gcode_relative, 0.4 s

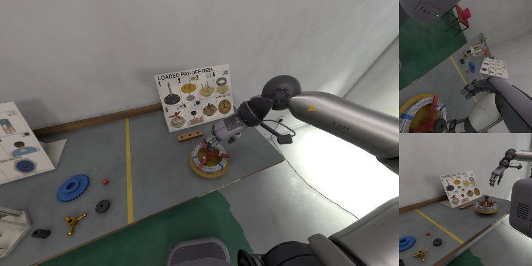R 372 -106 232, 26 4 -96, -17 99 -1, 50, tips 12 8 104, 20 70 105, 5 71 105, -8 33 55. Base. Head -7 47. Camera 129 -12 551, 68 -8 -73, -12 -99 0

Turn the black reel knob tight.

M2
